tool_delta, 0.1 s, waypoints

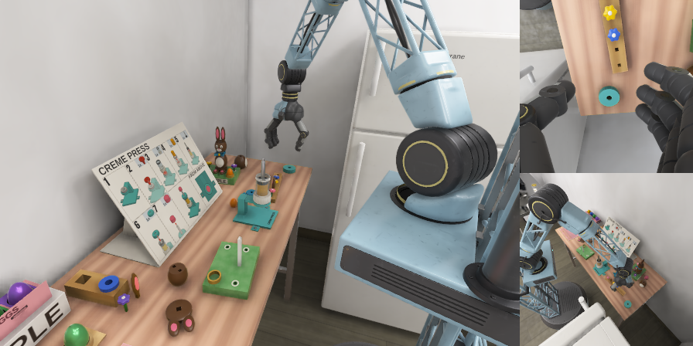R 121 431 1134, 0 100 0, -90 0 43, 78, tips 0 -52 176, 30 54 178, 0 49 178, -30 53 178. Base. Camera 603, 1 45 89, 100 -3 0

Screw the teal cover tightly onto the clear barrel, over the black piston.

R447506522500500487501t500500500i500496500m500500500r500497500 B500500500
